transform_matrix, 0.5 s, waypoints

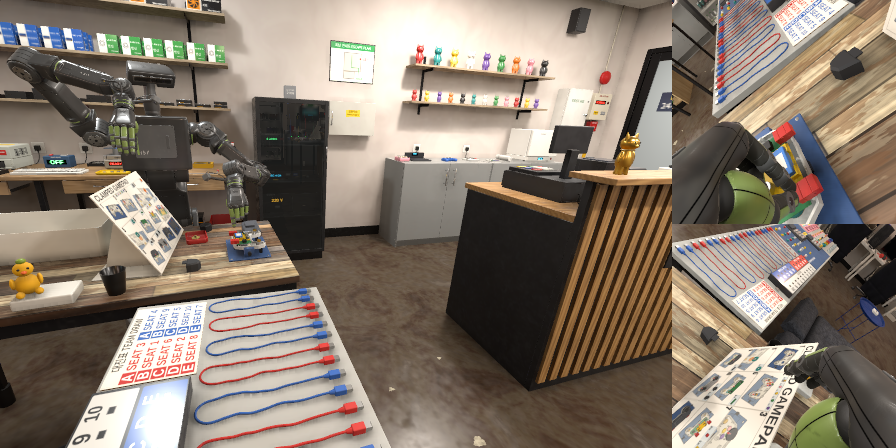R 424 -44 1106, 0 0 -100, 100 0 0, 96, tips 15 -12 123, 21 106 124, 4 106 125, -13 107 122, -28 104 102. L 526 269 832, -1 0 -100, -100 5 1, 0, tips 15 -42 124, 17 -54 126, 7 -44 68, -10 -41 60, -21 -40 55. Base. Camera 1747 138 1244, -86 40 -32, 41 91 4
right matrix: 0.000 1.000 -0.001 0.424 1.000 0.000 -0.002 -0.044 -0.002 -0.001 -1.000 1.106; gripper: 0.096; thumb: 0.015 -0.012 0.123; index: 0.021 0.106 0.124; middle: 0.004 0.106 0.125; ring: -0.013 0.107 0.122; little: -0.028 0.104 0.102
left matrix: -0.050 -0.999 -0.014 0.526 -0.999 0.050 0.000 0.269 0.000 0.014 -1.000 0.832; gripper: 0.000; thumb: 0.015 -0.042 0.124; index: 0.017 -0.054 0.126; middle: 0.007 -0.044 0.068; ring: -0.010 -0.041 0.060; little: -0.021 -0.040 0.055
base: 0.000 0.000 0.000

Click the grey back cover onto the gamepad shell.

right matrix: 0.000 1.000 -0.002 0.424 1.000 0.000 -0.002 -0.044 -0.002 -0.002 -1.000 1.106
left matrix: -0.050 -0.999 -0.015 0.526 -0.999 0.050 0.000 0.269 0.001 0.015 -1.000 0.832; thumb: 0.015 -0.046 0.122; index: 0.017 -0.052 0.125; little: -0.021 -0.041 0.054
